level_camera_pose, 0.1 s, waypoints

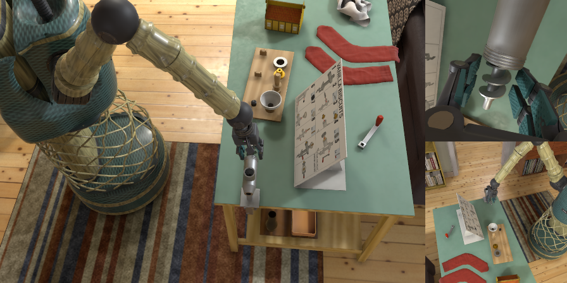R 15 1365 755, 15 99 -3, -98 15 10, 54. Base. Camera 1489, -8 86 51, 100 9 0
R504841439515599497402515510054 B500500500

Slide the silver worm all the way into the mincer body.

R505842447516599497402516510054
